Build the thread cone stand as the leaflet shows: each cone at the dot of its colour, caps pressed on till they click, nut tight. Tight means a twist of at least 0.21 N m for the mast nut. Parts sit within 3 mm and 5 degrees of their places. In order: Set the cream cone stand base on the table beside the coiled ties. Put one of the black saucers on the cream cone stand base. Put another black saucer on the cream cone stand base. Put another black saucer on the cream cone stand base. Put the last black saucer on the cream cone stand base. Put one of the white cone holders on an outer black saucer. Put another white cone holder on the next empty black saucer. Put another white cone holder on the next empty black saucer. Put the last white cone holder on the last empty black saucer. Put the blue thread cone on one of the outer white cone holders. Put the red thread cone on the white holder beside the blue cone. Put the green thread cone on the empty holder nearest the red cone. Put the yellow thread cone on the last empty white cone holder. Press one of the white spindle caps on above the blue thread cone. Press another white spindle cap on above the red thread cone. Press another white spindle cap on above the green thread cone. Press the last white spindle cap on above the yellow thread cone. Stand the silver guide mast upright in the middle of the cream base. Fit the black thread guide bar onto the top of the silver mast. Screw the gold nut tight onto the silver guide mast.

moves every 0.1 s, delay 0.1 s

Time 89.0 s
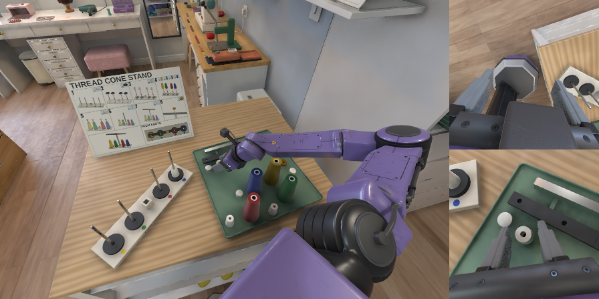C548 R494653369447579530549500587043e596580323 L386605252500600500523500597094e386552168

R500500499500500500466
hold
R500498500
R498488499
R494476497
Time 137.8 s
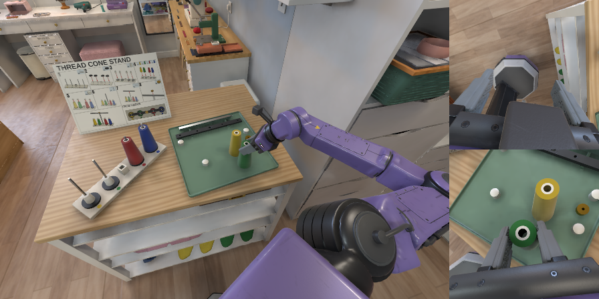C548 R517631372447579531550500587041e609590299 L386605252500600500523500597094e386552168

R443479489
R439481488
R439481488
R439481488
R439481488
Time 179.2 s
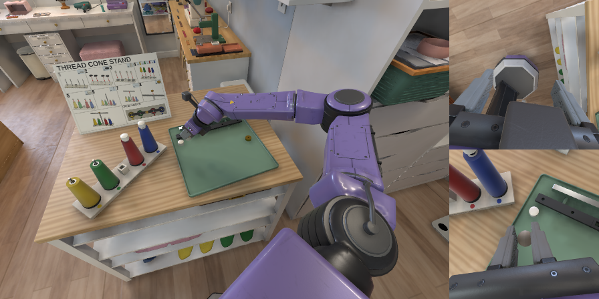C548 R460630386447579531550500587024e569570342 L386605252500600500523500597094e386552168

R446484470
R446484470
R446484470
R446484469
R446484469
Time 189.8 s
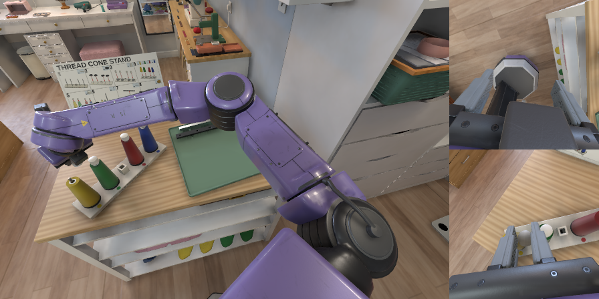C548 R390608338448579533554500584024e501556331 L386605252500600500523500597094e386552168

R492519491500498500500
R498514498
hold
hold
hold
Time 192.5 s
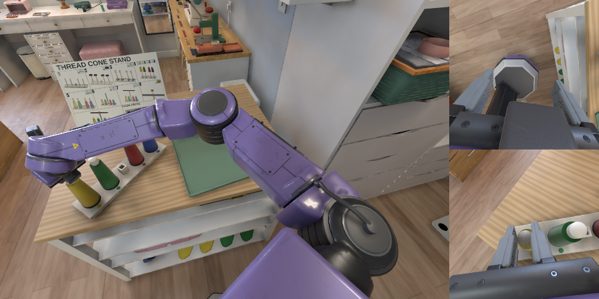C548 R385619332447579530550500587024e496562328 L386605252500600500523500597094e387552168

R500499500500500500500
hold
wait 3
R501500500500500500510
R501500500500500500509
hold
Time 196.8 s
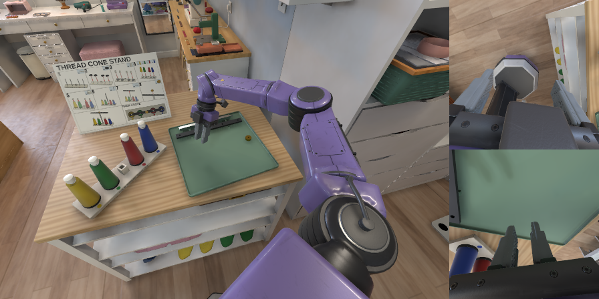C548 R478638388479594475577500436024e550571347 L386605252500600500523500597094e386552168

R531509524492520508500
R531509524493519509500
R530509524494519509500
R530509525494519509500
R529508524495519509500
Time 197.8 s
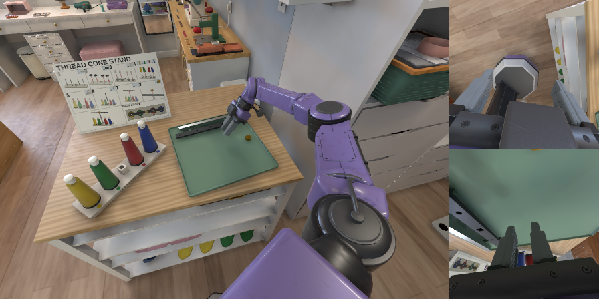C548 R500644405447582478538500408024e563579344 L386605252500600500523500597094e386552168

hold
hold
hold
B505500500
B517500500
B532500500
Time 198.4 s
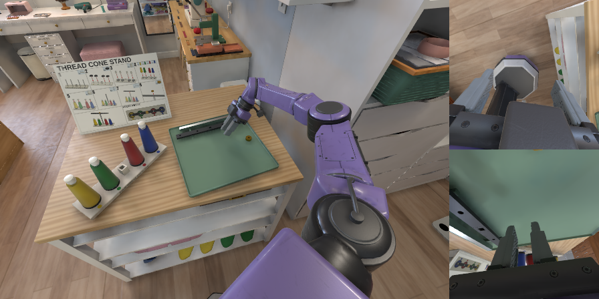C548 R500644406447582478538500407024e563579344 L385604252499600500523500597094e386552168

B545500499
B552500499
B554500499
B550500499
B540500499
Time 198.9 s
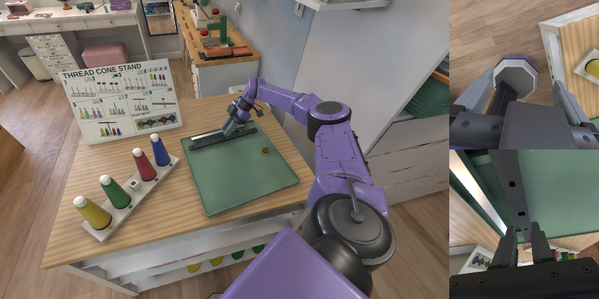C548 R500645405447582478538500408024e566579341 L386605252500600500523500597094e389552165

B526500500
hold
hold
hold
hold
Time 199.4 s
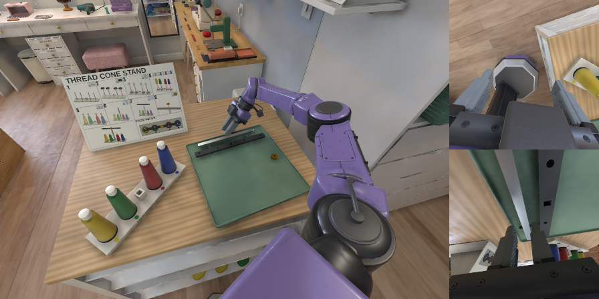C548 R500644406447582478538500408024e563579344 L386605252500600500523500597094e386552168

hold
hold
hold
hold
hold
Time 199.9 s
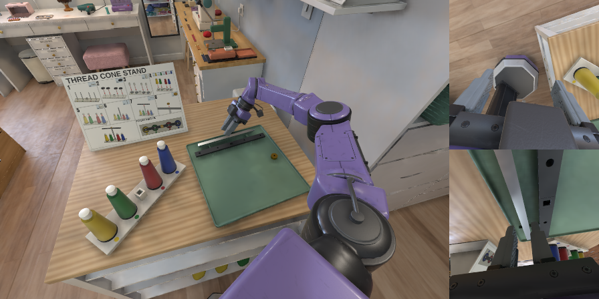C548 R500645406447582478538500408024e563579344 L386605252500600500523500597094e386552168

hold
R500502500
R501511501
R501521501
R501526501
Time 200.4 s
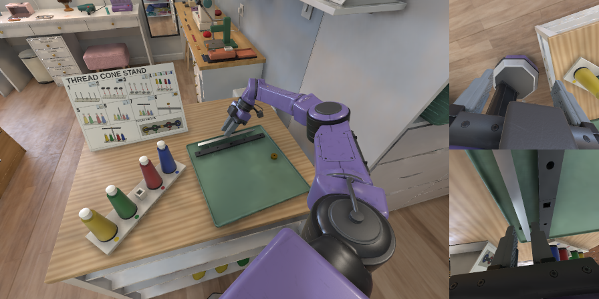C548 R500646406447582478538500407024e563579344 L386605252500600500523500597094e386552168

R500525501
R500517500
hold
hold
hold
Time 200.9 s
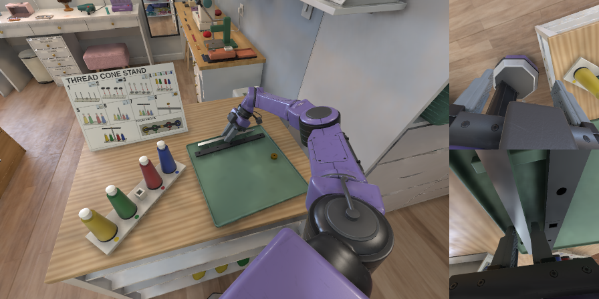C548 R500655406447582478538500408024e560583344 L386605252500600500523500597094e386552168

R500500500500500500476
hold
hold
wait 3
R500485499
R499470498501498499500
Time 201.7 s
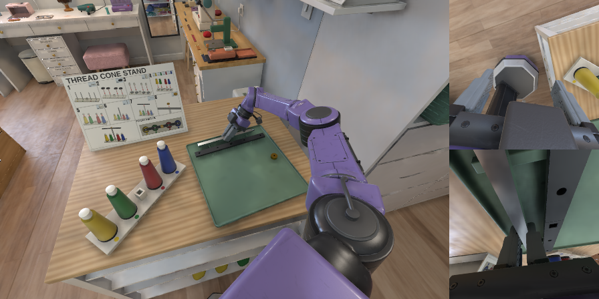C548 R500655406447582478538500408013e560583344 L386605252500600500523500597094e386552168

R497458491502493496500
R495457483504488492500
R493466477505484490500
R492476475506482489500
R491485474507481489500
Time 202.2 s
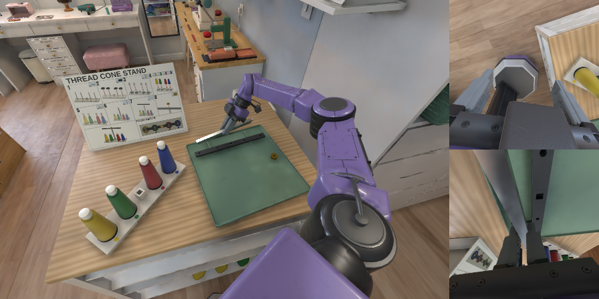C548 R499640401456587476549501413013e565575344 L386605252500600500523500597094e386552168

R491489474507480489500
R490490475508480489500
R490491476509480490500
R489491476510480491500
R489491477510481491500
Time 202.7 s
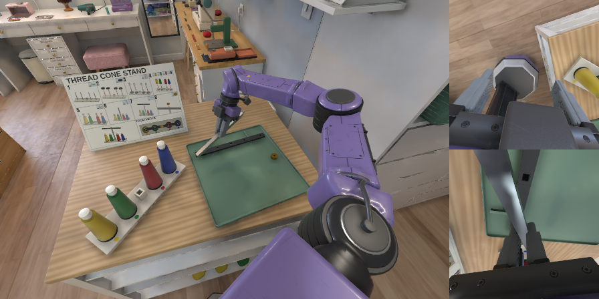C548 R495635390478595478572500431013e565570343 L386605252500600500523500597094e386552168

R489490477510481492500
R488490478511481493500
R487490478512481493500
R486490478512481494500
R485490479512481495500
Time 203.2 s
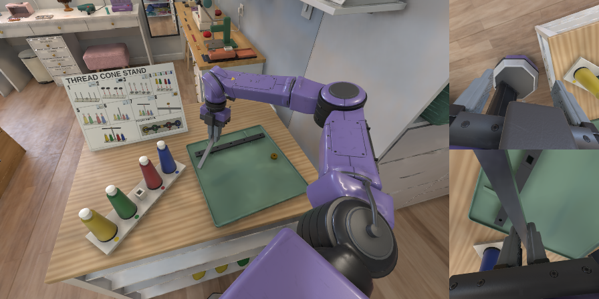C548 R490631380495599490589500455013e564566343 L386605252500600500523500597094e386552168

R484489480512481496500
R483489480512481496500
R482489480513481497500
R481489480513481498500
R480488480513481499500
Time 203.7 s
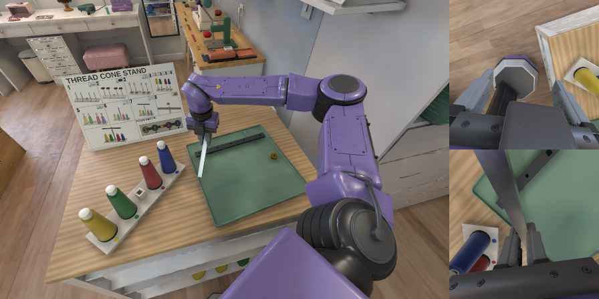C548 R482626371502600509598500483013e562562343 L386605252500600500523500597094e386552168

R479488480513481500500
R478488480513481500500e492495501
R476488480513481501500
R475488480513481502500
R473487481514481503500
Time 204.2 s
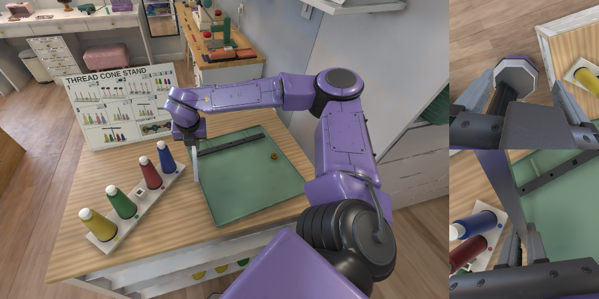C548 R473621363497596529599500512013e558559344 L386605252500600500523500597094e386552168

R473487481513481504500
R471486481513481505500
R470487481512481505500
R468486481512480506500
R467486481512480507500
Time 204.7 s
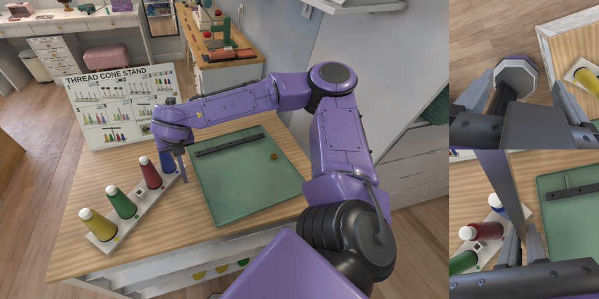C548 R461616354480587545592500540013e553556344 L386605252500600500523500597094e386552168

R466485481512481508500
R465485480511481508500
R465485480510481509500
R465486480510481509500
R466487480510481510500
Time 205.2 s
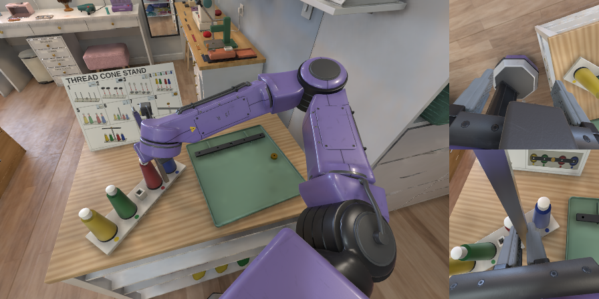C548 R445609346457575550576500565013e548554344 L386605252500600500523500597094e386552168

R466489480509481510500
R467501480508481511500
R470515481507483510500
R479526486504488507500
R489528493502494504500
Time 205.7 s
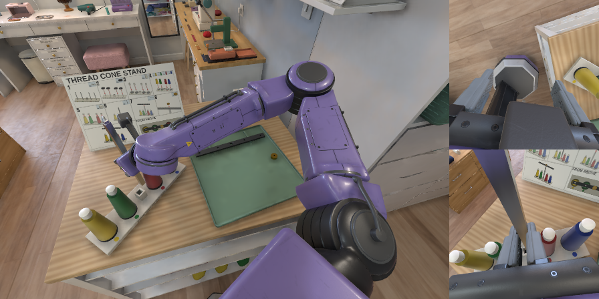C548 R431608337433560544555500584013e543557345 L386605252500600500523500597094e386552168

R497520498
R501511500
hold
R501501500500500500500
hold
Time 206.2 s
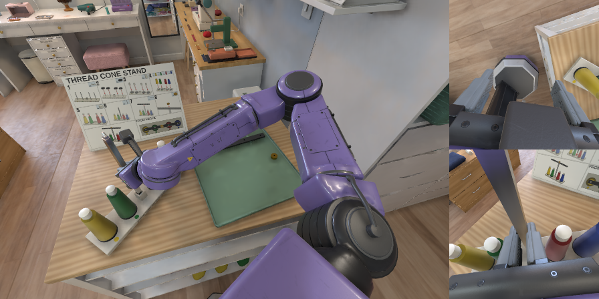C548 R428616335429557541550500587013e541562346 L386605252500600500523500597094e386552168

hold
R500500500
R500503500
R500505500
R500506500
R501506500
R501507500
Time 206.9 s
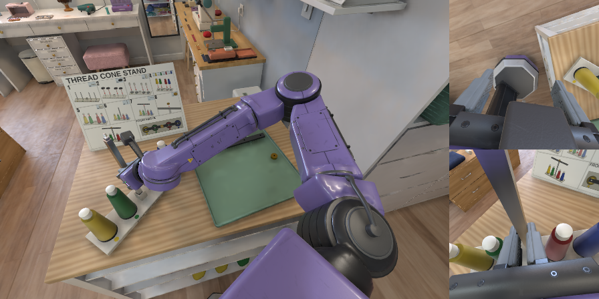C548 R428617335429557541550500587013e540562346 L386605252500600500523500597094e386552168

R501507500
R500507500
R500507500
R500507500
R500507500
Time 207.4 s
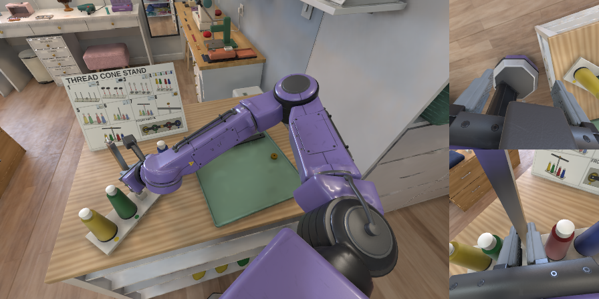C548 R428620335429557541550500587013e540564346 L386605252500600500523500597094e386552168

R500506500
R500506500
R500506500
R500507500
R500507500
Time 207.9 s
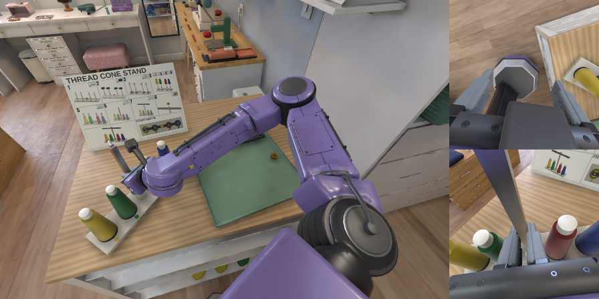C548 R428623335429557541550500587013e539565346 L386605252500600500523500597094e386552168

R500506500
R500500500
hold
hold
hold
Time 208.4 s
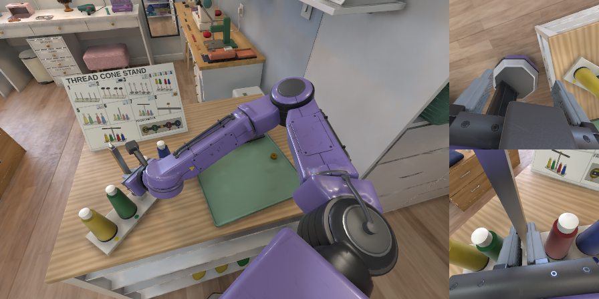C548 R428624335429557541550500587013e539566347 L386605252500600500523500597094e386552168

hold
hold
R500500500500500500517
hold
hold
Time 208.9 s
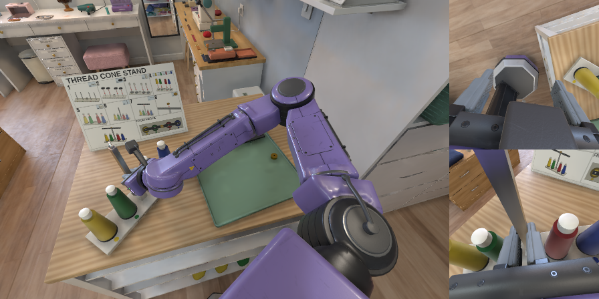C548 R428624335429557541550500587018e539566347 L386605252500600500523500597094e386552168

hold
R503498498
R513492493
R524486489500499500500
R538483489500497499500
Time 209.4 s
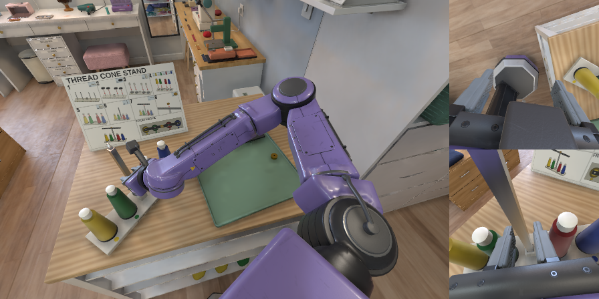C548 R429624335429557541550500587030e540565346 L386605252500600500523500597094e387552168

R546487497499494497500
R547498515498490495500
R544509531497486493500
R542517540496484492500
R542518543496483492503
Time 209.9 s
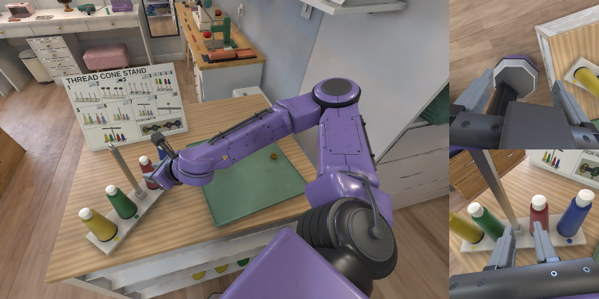C548 R447620337428562532540499592030e564565343 L386605252500600500523500597094e386552168

R542517543497483493500
R541516543498483493500
R541517543498483493500
R541518543499483492500
R542518543499483492500
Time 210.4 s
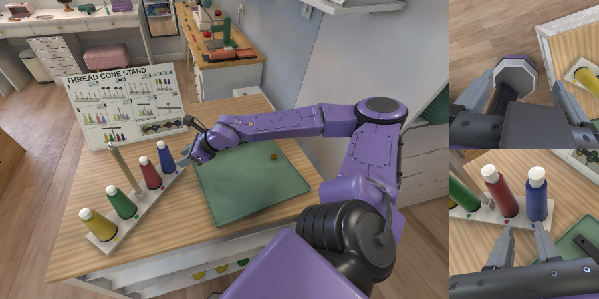C548 R466628356431571511516499599033e584571334 L386605252500600500523500597094e386552168

R542517542500483492500
R542517542500482492500
R542517542500482492500
R542517543501482492500
R543517544502483492503
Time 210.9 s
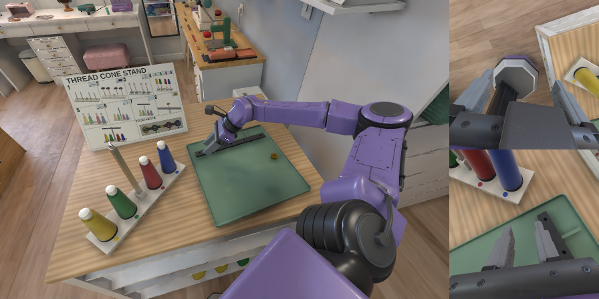C548 R484636375439579494490500599033e585572333 L386605252500600500523500597094e386552168

R543517544502483492500
R540516541502484492500
R532513533502487494500
R522509524502491496500
R512506513502495497500
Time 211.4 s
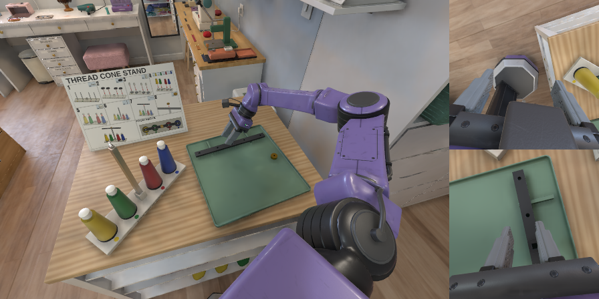C548 R502643393451585482466501594036e576569339 L386605252500600500523500597094e386552168

R505502506
hold
hold
R500500500
hold
hold
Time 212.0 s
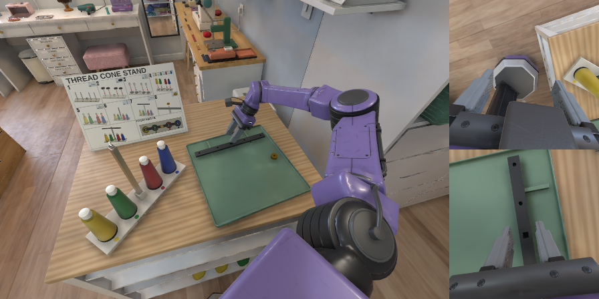C548 R505645397454587481462500592036e573569340 L386605252500600500523500597094e386552168

R501511499
R501522498
R501528499
R500525499
R500516500
hold
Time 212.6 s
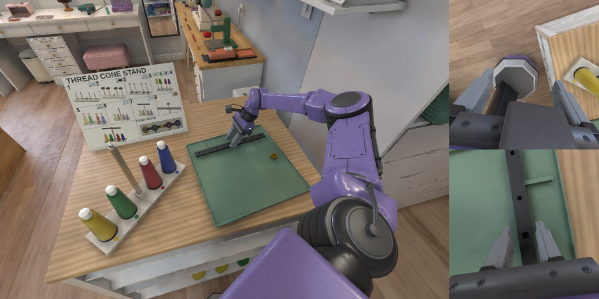C548 R506653396454587481462500592036e571571341 L386605252500600500523500597094e386552168

R500502500
hold
hold
R500500500500500500464
hold
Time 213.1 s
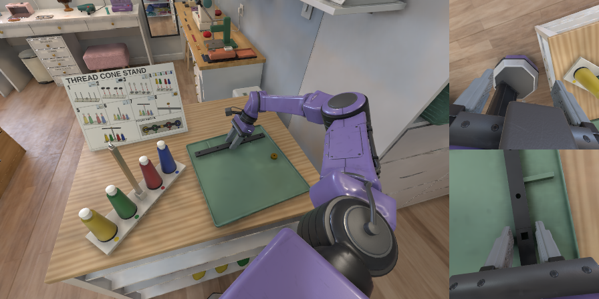C548 R505655397454587481462500593036e570572342 L386605252500600500523500597094e386552168

hold
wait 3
R500498500 L500498500
R500492500e502495499 L500492500e500492500
R500483499e502486499 L500483500e500483500
R501474499e502477499 L500474499e500476500
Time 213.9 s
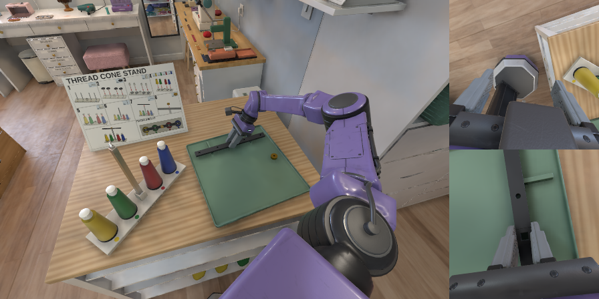C548 R506654397454587481462500593023e570573341 L386604252500600500523500597094e387552168

R501468499e502472499 L500469499e501472500
R500470500e501474499 L500471499e501474500
R500474500e501477500 L500475500e500476500
R500476500e500477500 L500476500e500476500
R500476500e500476500 L500476500e500476500
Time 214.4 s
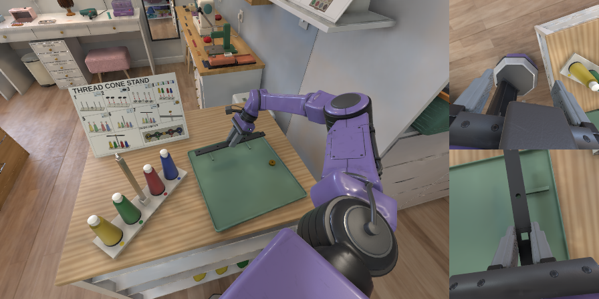C548 R505653397454587481462500592023e571573341 L386603252500600500523500597094e387552168

R500477500e499476500 L500478500e500477500
R500483500e497479501 L500483500e499480500
R500491500e497487501 Le499487500
hold
hold
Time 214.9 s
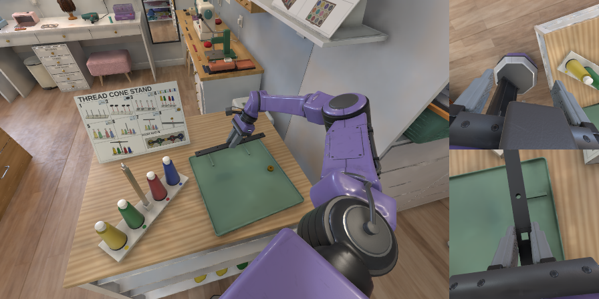C548 R506655397454587481462500592023e571573342 L386604252500600500523500597094e386552168

hold
hold
R500485499
R499470498
R496454494500499500500
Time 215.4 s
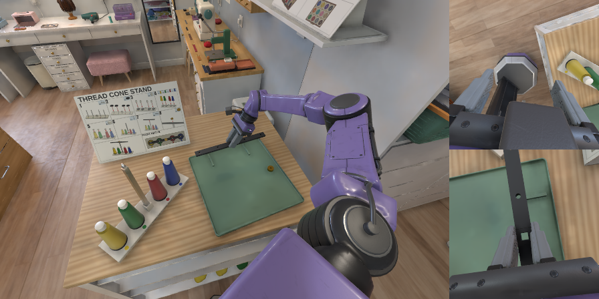C548 R505652396454587481462500593023e571572341 L386604252500600500523500597094e386551168

R491447485500497500500
R483450473500494500500
R475459462499492500500 L500500499
R469469454499490500500
R466475449499489500500
